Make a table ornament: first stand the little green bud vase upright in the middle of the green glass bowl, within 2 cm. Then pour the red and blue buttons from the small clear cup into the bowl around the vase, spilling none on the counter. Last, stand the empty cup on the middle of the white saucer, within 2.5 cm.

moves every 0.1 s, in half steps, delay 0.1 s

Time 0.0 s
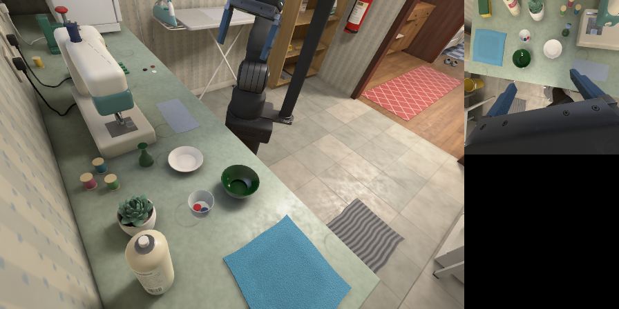C546 R513556392477590463415500552110

hold
R490504497500502500500
R475512490500504498500
R454526480502508498500
R434540472502514498484
R423552469504516498500
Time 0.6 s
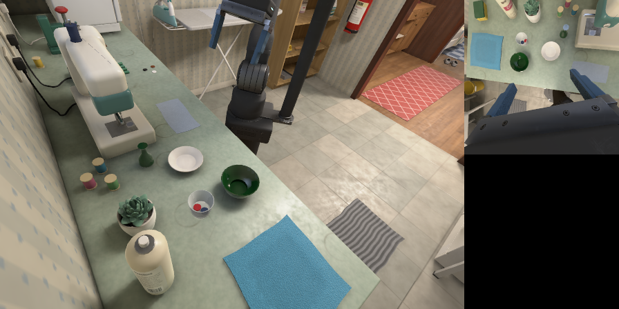C546 R506560389477591465417500556100

R419560468504518496486
R417566468502518496500
R417568468502518496487
R419570468504518498500
R419572466504520498486
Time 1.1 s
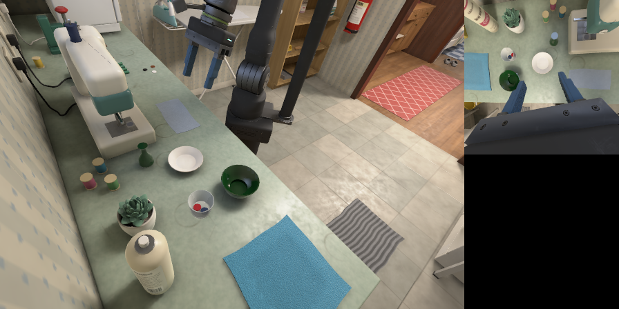C546 R485576381475592471427501568067

R424572471502520498500
R423576469502518498500
R428574471502518498500
R428578471502518496500
R434580474502518496500
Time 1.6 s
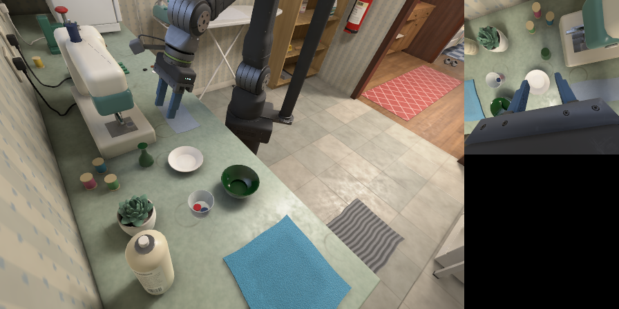C546 R465596373473594479439501579053

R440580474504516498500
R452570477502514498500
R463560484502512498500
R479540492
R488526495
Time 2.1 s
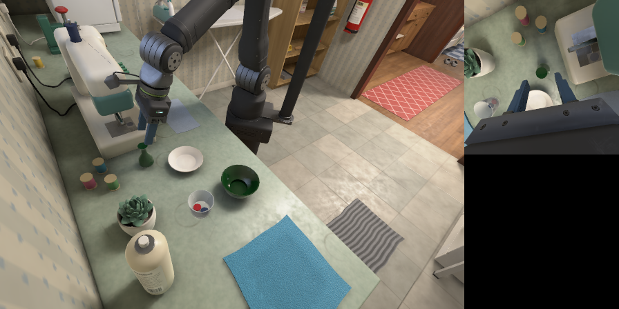C546 R452614368474595485450500586053

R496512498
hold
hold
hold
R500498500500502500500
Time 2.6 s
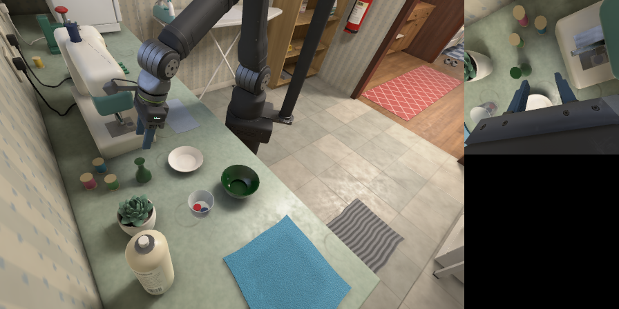C546 R451616367473595484450500586053

R500498498
R501498486500498500500
R505498470500494500500
R508498455500492500500
R509498449500492502500
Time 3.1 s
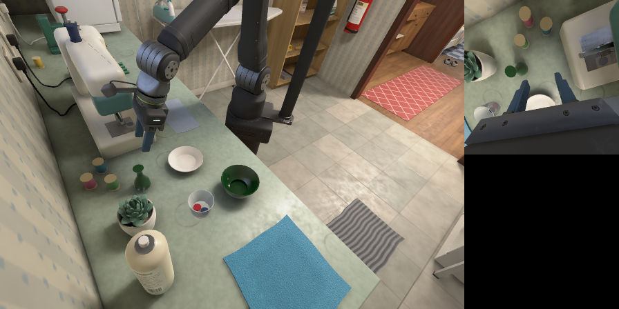C546 R452616363474595484448500586053

R509498453500492502500
R505498464
R504500476500496500500
R501498486
hold
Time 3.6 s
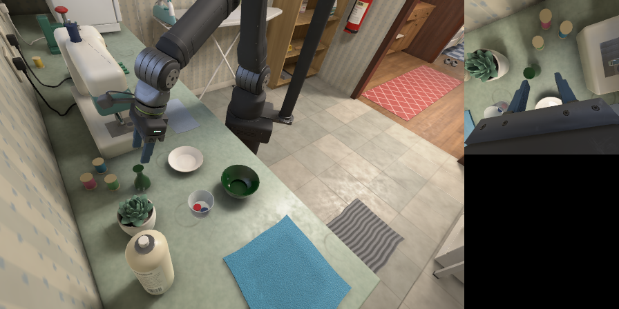C546 R454615354474595483444499583053

R500500498
hold
hold
R501500490498498500500
R502500480
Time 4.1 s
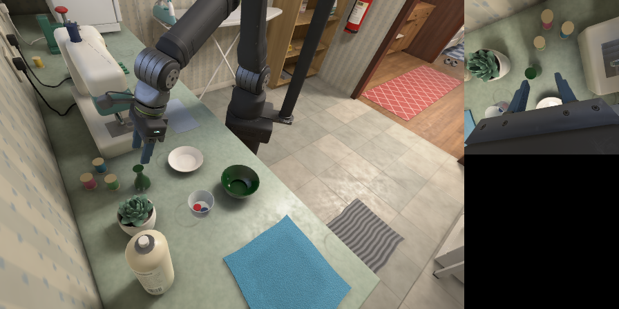C546 R454615353474595482444500583053

R502502474500496500500
R502502476
R502500482500498500500
R501500490
R501500494
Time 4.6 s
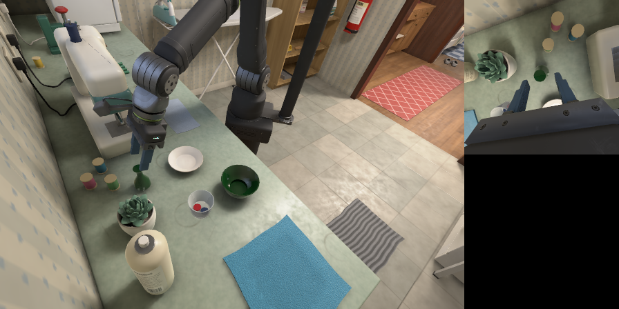C546 R454615347474595481442500581053

R500500498
hold
hold
R496514498500500500487
R492528495
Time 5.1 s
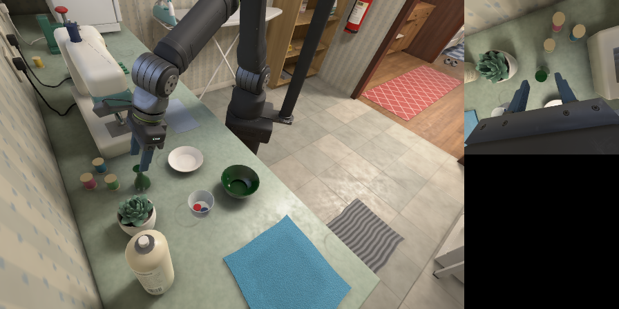C546 R454615347474595481442500581053

R491538493
R491536491
R491532491
R492522495500500500460
R496516498
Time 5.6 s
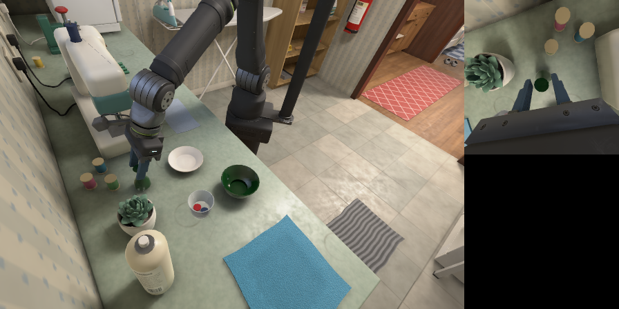C546 R452624345474595482442500581030

R498516498
hold
hold
hold
hold
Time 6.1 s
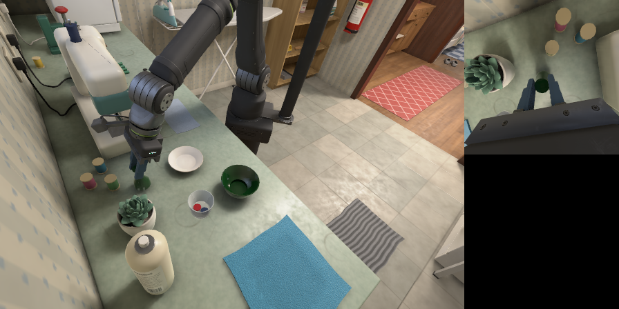C546 R452624345474595481442500581026

hold
R498498502
R504478500
R526452500
R556438501
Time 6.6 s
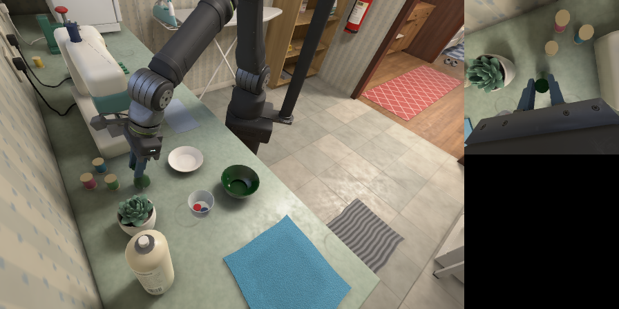C546 R452621345474595482442500581026

R582442504500502500500
R598458505
R608472504500502500500
R610478504
R608484504500502498500
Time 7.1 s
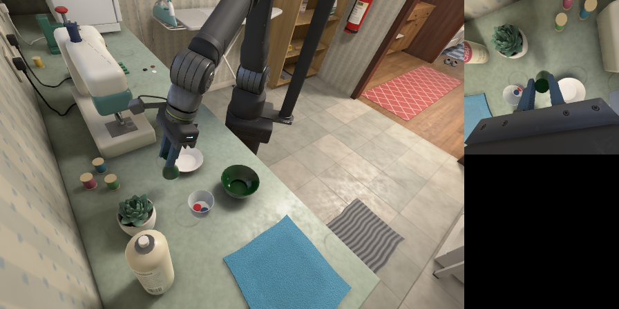C546 R475610346473595482443500582026

R608488504
R608494504
R610496504500502500500
R608500504
R598504503
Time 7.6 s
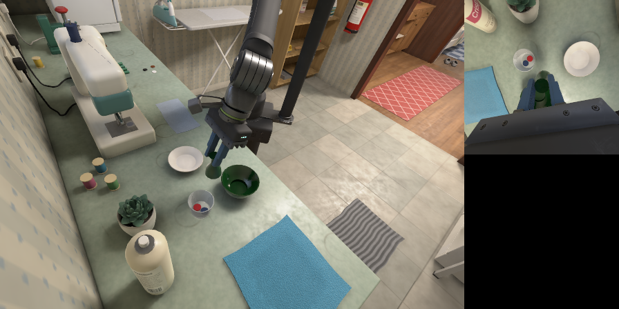C546 R504608347473595482444500583026

R578508503
R560508502500502498500
R538510502
R518510500
R506506501
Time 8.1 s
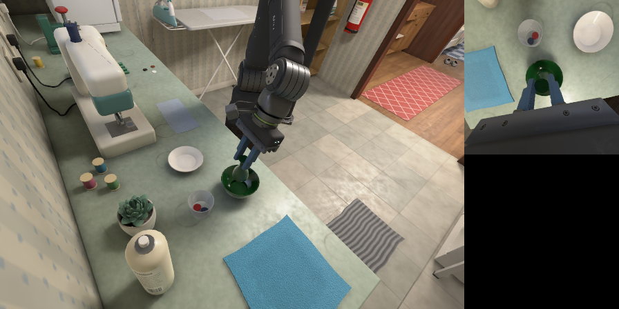C546 R520610347473595483445500584026

hold
hold
hold
R500518500
R500536500
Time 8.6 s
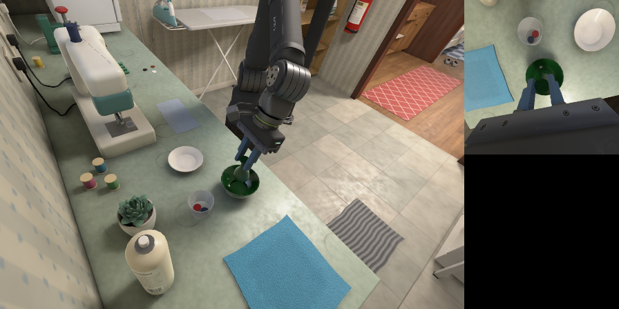C546 R521610347474595482445500584026

R500550500
R500554500
R500546500
R500532500
R500522500
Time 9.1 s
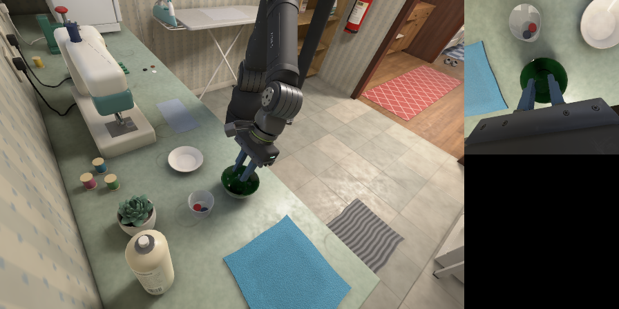C546 R521623347474595483445500584026

R500516500500500500525
hold
R498518502
hold
hold
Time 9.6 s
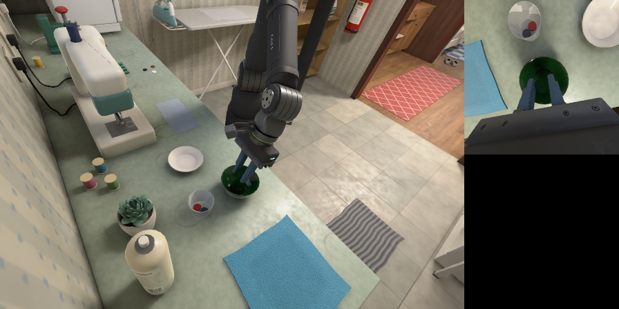C546 R521624348473595482445500584034

hold
hold
hold
R502478500500502502500
R504458500497508506504
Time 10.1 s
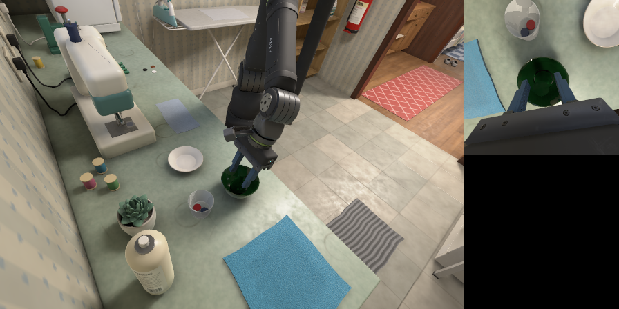C546 R521625348473595483445500584052

R504442498497518512500
R499440490496526518515
R487450473496530522500
R476468458494532522526
R467492449494534522500
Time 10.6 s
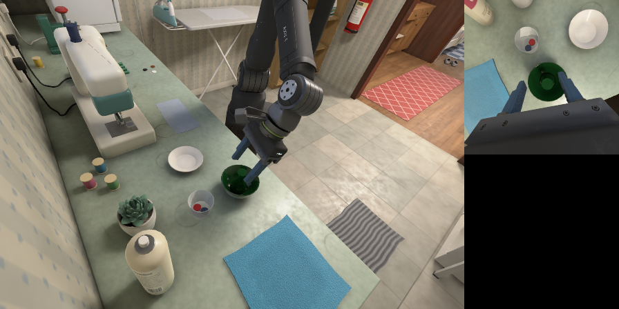C546 R519612344458590486463497593076

R463510450494534524509
R458526452496532524500
R460530460496530522500
R459534464494532522500
R460534472494530522500
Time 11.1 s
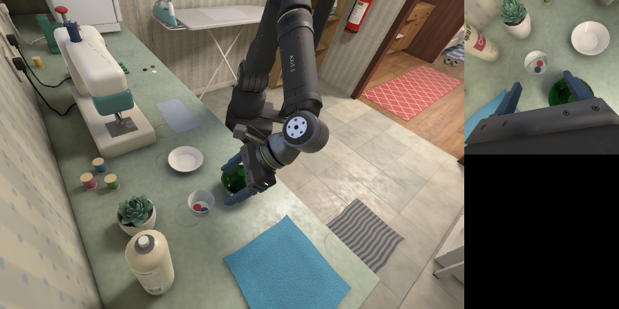C546 R509616332439579498492497600087

R468532481496524518500
R473526489497518512500
R480518496497512508500
R486512499
R494506499500502502500
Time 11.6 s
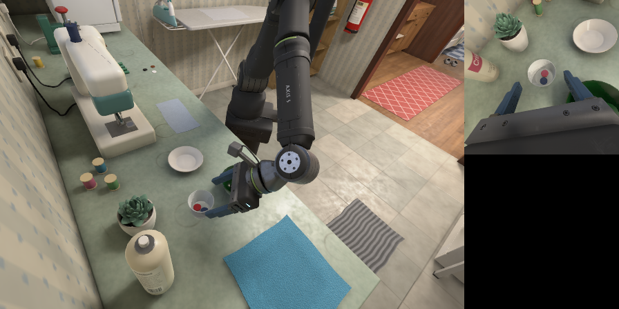C546 R502623329430571507510500599087

hold
hold
hold
R490510501500500500496
R480522502
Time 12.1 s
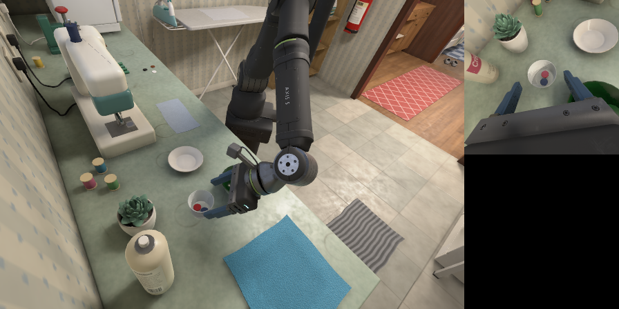C546 R501623328430571508511500599087

R472530503
R472530503
R474526504500500500496
R482518502
R488512501500498500496
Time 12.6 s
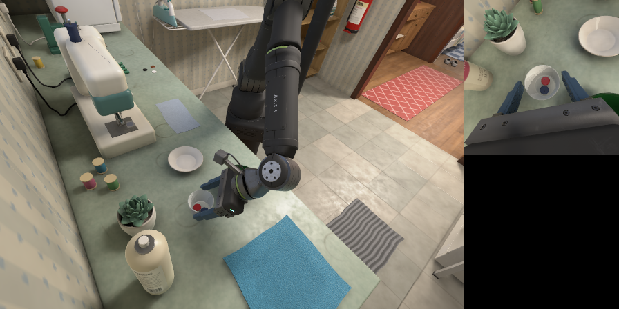C546 R495630329430571508511500599079

R490510501
R494506501500500500497
hold
hold
R500500500500500500496
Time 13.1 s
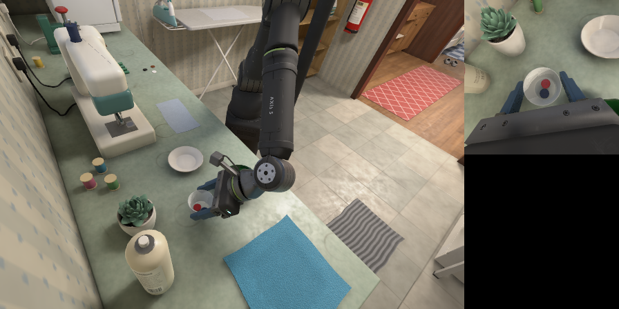C546 R493632329430571507511500599072

hold
R500500500500500500496
hold
R500500500500500500496
hold
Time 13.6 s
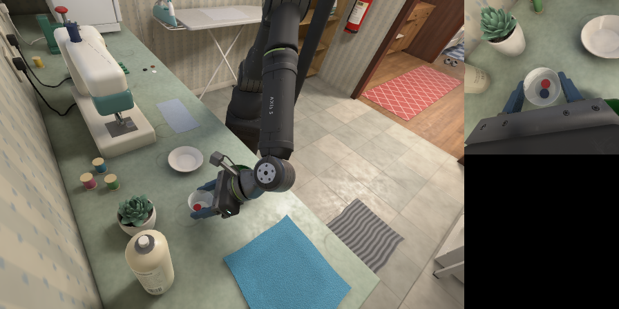C546 R493632329430571507511500599066

R500500500500500500496
hold
R500500500500500500505
hold
hold
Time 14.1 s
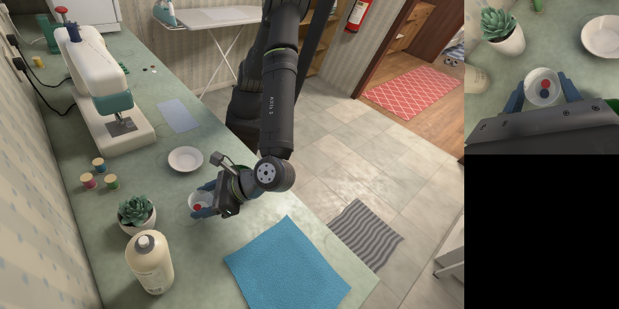C546 R493632329430571507511500599065

R500484500498504498500
R504466500499508494500
R512454503497516488500
R524454502496524484500
R534460503494528481500
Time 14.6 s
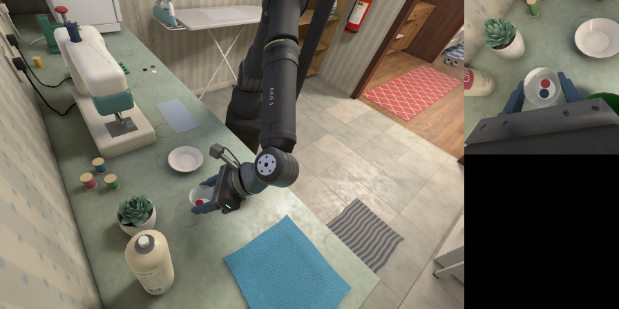C546 R495625330435575512519501598065

R542468502494528479500
R546474502494530479500
R550478501494532477500
R552484501496530478500
R552484501494530477500
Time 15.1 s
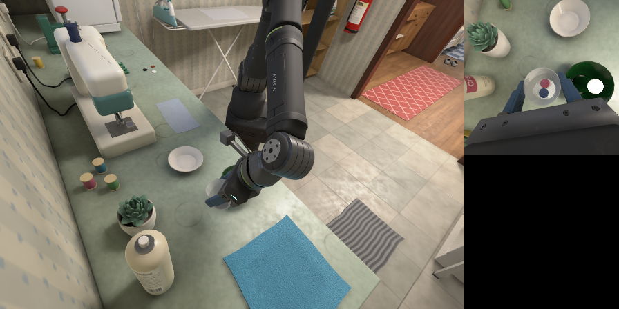C546 R506618330455586522544500590065

R554488501494530479500
R554488501494530479500
R556490501494530479500
R556492501494530477500
R556494501494530477500
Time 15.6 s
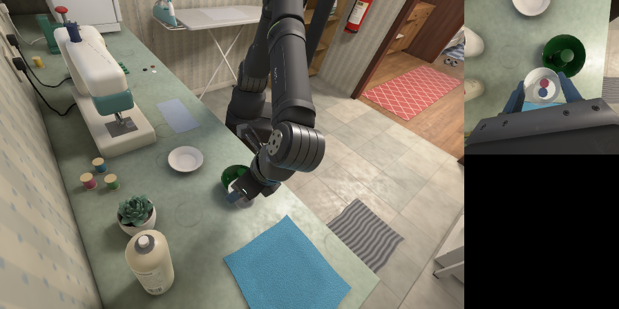C546 R521614331478594526566495575065

R554494501494530479500
R554496501494528479500
R550498501496526480500
R542502504496522484500
R530504505497516488500
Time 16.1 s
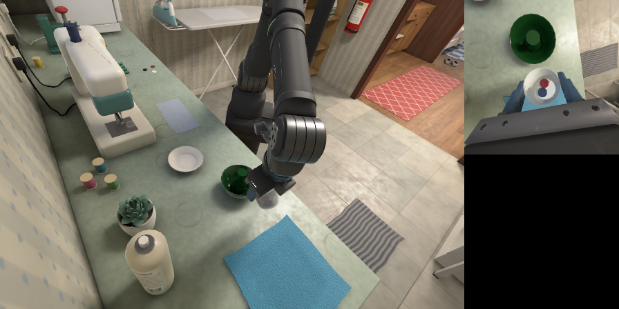C546 R534613331502597524581484556065

R518504506497510492500
R506504503498506496500
hold
hold
hold
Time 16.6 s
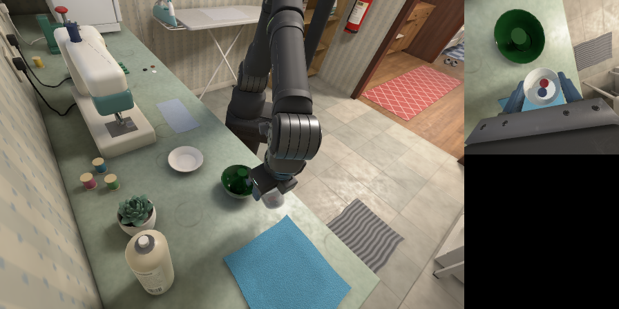C546 R538614332509597522584481551065

hold
R498502502494500495500
R496504504489500489500
R493504505482500482500
R493506505478500478500
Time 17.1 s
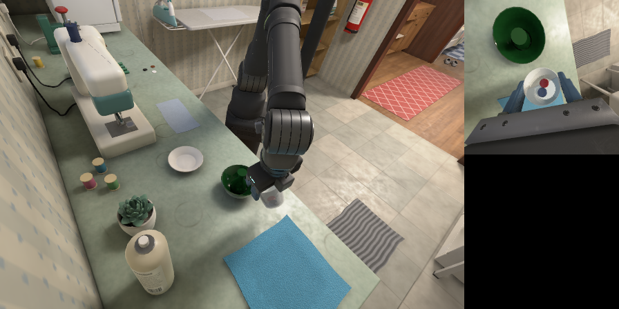C546 R537615332513598517583479552065

R491504509474500473500
R491506509473500471500
R491506509473500471500
R491506507473500471500
R491504509473500471500
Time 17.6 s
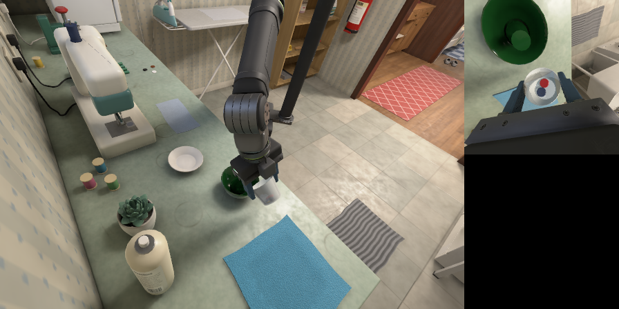C546 R535617334537593495577473558065

R489504511473500471500
R491504509472500473500
R489504509473500471500
R491502509473500471500
R491504509474500473500
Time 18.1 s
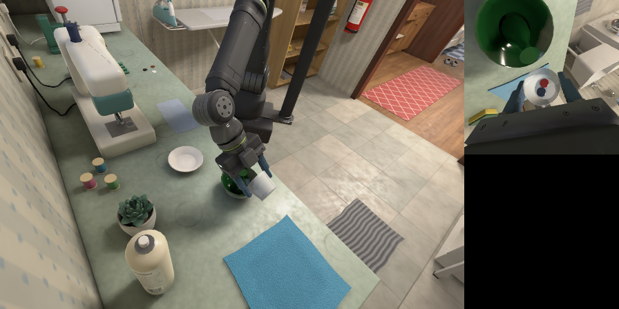C546 R532618337559576473570469565065

R491502509476500476500
R491502507478500478500
R493500505478500478500
R493500505480500478500
R493498505480500478500
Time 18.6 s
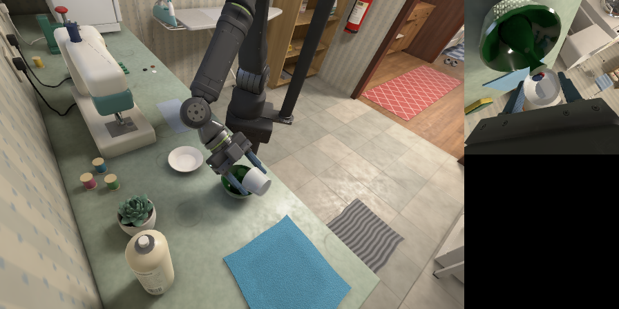C546 R530618339573555459563470571065

R495498506478500478500
R495496506478500480500
R495496506480500480500
R496498504484500480500
R498500504486500483500
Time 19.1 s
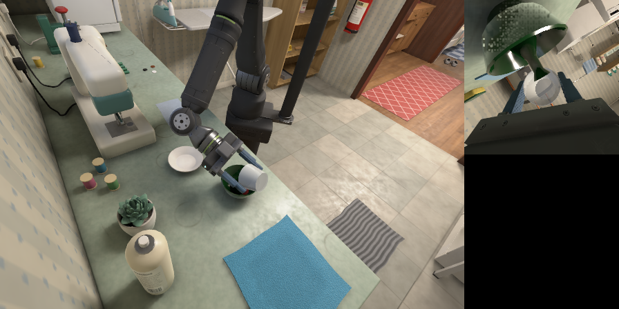C546 R529617340581532451558472577065

R498500504489500489500
R498498502493500493500
hold
R500500500
hold
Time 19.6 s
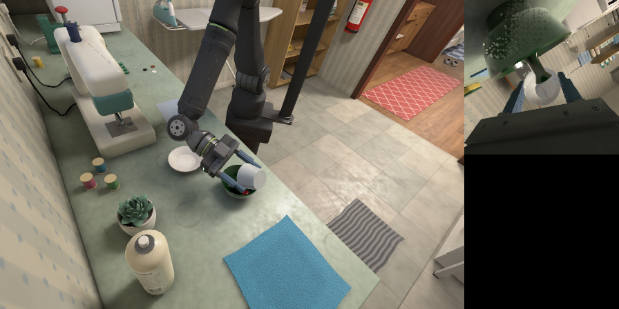C546 R529617340583523449556473579065

hold
R502494500501498506500
R502488498503496514500
R500482500506492523500
R498476502507490529500
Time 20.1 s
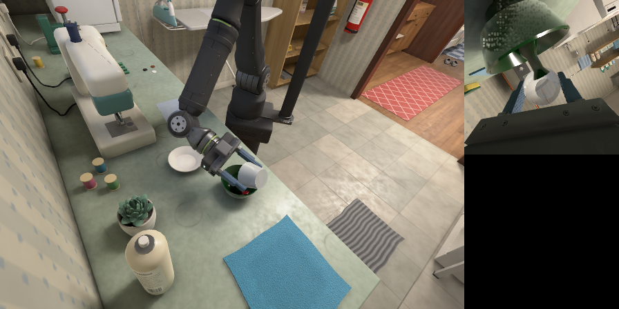C546 R529615340582529451556476579065

R491472505509490535500
R485472509509490537500
R479476514509488537500
R474480518509488537500
R468484519509488537500
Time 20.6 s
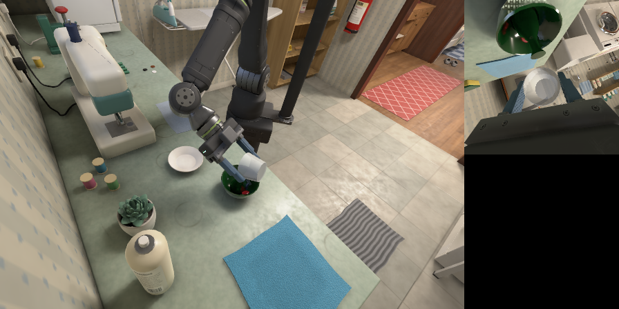C546 R525609343573557462553487584065

R466488521509490537500
R464492521509490537500
R466494523509488537500
R464496523509488535500
R462498524509488535500
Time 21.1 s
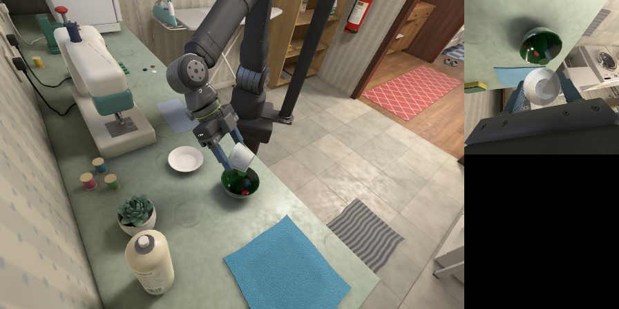C546 R516606348554580474547497588065

R459500526509490537500
R460502524509490537500
R460504524509488537500
R460506522509488537500
R460506524509490537500
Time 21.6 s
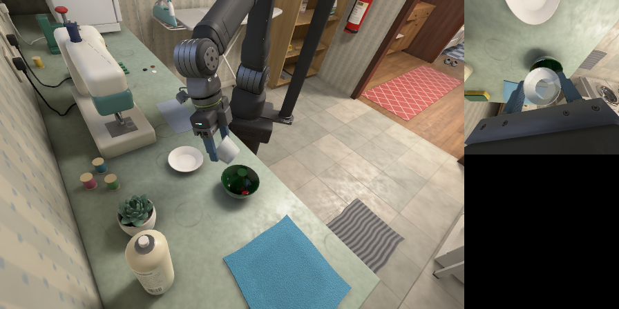C546 R506607355527595485537505593065

R460506524509490537500
R460508524509488537500
R460510524509488537500
R460512524509488537500
R462512522509490537500
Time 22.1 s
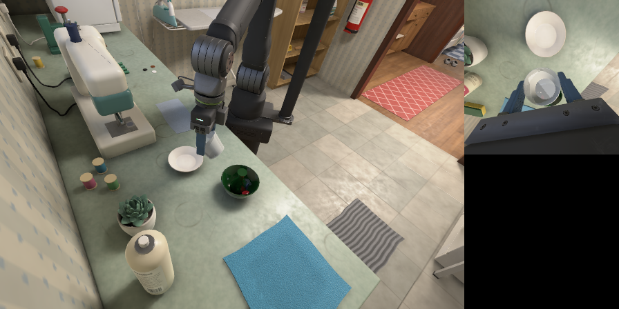C546 R495609361495600493526508596065

R462514520509490537500
R464516521509488537500
R464518521509488537500
R466520519509490537500
R468524517509490537500
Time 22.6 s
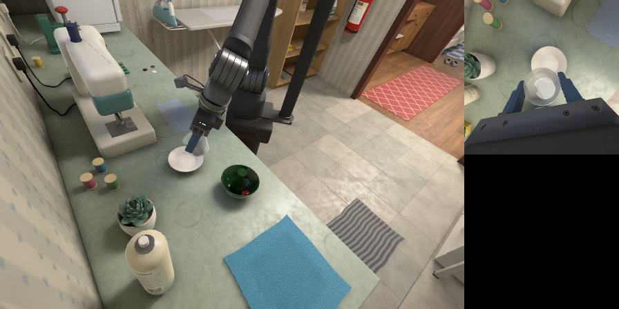C546 R485613367464593498513507599065

R471524513509488537500
R475526512509488537500
R479528510507490535500
R485524507505492529500
R492520503506494523500
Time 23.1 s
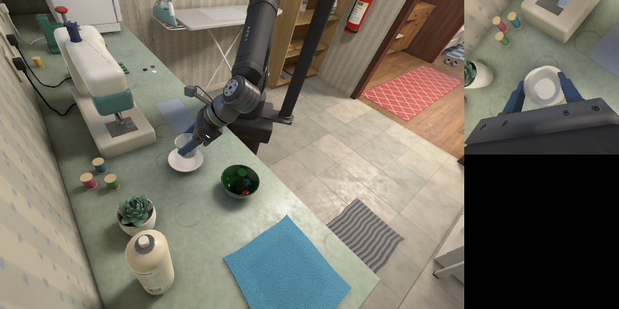C546 R479620370436577500502503600065

R496516502505496515500
R498512502501496508500
R498506500
R500502500500500500500
hold
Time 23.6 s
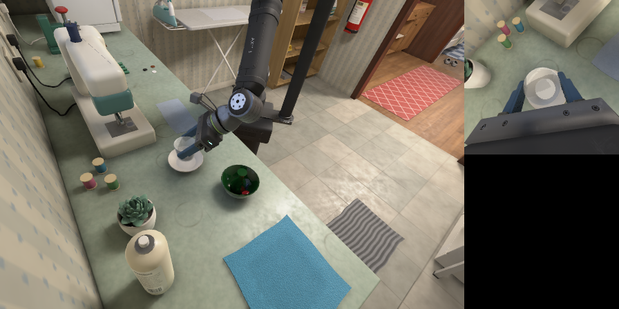C546 R478623370429571499499501600065

hold
R498514500
R498528500
R500532500
R502526500
